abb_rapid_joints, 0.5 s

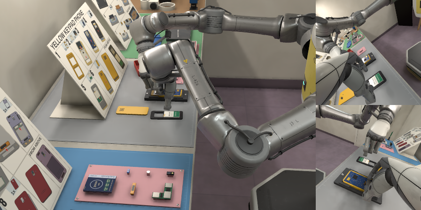R joints 84 34 -55 77 117 -79 -23, 640 27 25, -30 2 -96, 2 100 1, 8, tips 17 34 123, 18 67 124, 7 49 68, -11 47 60. L joints 68 58 -37 107 110 -83 -25, 592 155 54, -2 0 -100, 0 100 0, 28, tips 15 -20 122, 17 -82 124, 7 -47 80, -11 -44 71. Torso joints 453. Base. Camera 467 1250 740, 13 -84 -53, -99 -13 -4
T_ROB_R: MoveAbsJ [83.8,33.8,-55.2,77.4,116.6,-79.2,-23.1], vmax, fine, tool0;
T_ROB_R: g_MoveTo 8.0;
T_ROB_R: Set_thumb [16.8,33.7,122.8];
T_ROB_R: Set_index [18.2,66.8,124.2];
T_ROB_R: Set_middle [7.1,49.0,67.8];
T_ROB_R: Set_ring [-10.8,46.7,60.4];
T_ROB_L: MoveAbsJ [67.6,57.8,-36.9,107.4,110.2,-82.7,-25.0], vmax, fine, tool0;
T_ROB_L: g_MoveTo 28.2;
T_ROB_L: Set_thumb [14.6,-19.6,122.4];
T_ROB_L: Set_index [16.7,-81.5,123.7];
T_ROB_L: Set_middle [7.2,-46.6,80.2];
T_ROB_L: Set_ring [-11.1,-43.8,71.2];
Set_torso [453.4];
Set_base [0.0,0.0,0.0];

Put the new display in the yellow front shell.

T_ROB_R: MoveAbsJ [83.8,33.7,-55.3,77.2,116.4,-79.0,-22.8], vmax, fine, tool0;
T_ROB_R: g_MoveTo 0.0;
T_ROB_R: Set_thumb [15.8,48.7,116.8];
T_ROB_R: Set_index [20.9,52.4,117.0];
T_ROB_R: Set_middle [7.1,49.1,67.8];
T_ROB_R: Set_ring [-10.8,46.7,60.7];
T_ROB_L: Set_thumb [14.4,-19.6,122.4];
T_ROB_L: Set_index [16.7,-81.6,123.7];
T_ROB_L: Set_middle [7.1,-46.7,79.6];
T_ROB_L: Set_ring [-11.1,-44.1,70.5];
Set_base [0.1,0.0,0.0];
